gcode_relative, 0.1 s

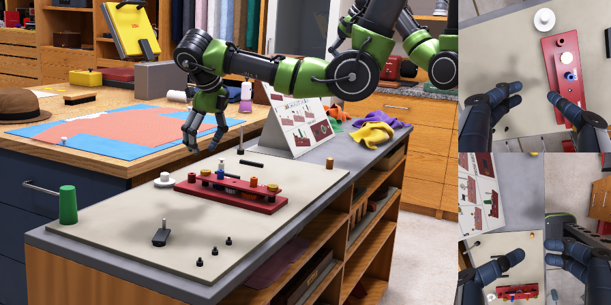R 364 -322 324, -5 0 -100, -100 -4 5, 25, tips 0 -22 129, 12 21 131, -12 21 131. L 526 262 159, 12 4 -99, -32 -95 -8, 38, tips 0 28 145, 12 -27 147, -12 -27 147. Base. Camera -113 1282 480, 47 -84 -27, -87 -50 5

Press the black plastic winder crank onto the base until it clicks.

T1 G91 G1 X0.0 Y0.0 Z0.0 A0.0 B0.0 C0.0 S25.2
T2 G91 G1 X-5.2 Y15.3 Z1.4 A-0.5 B1.3 C8.3 S38.2
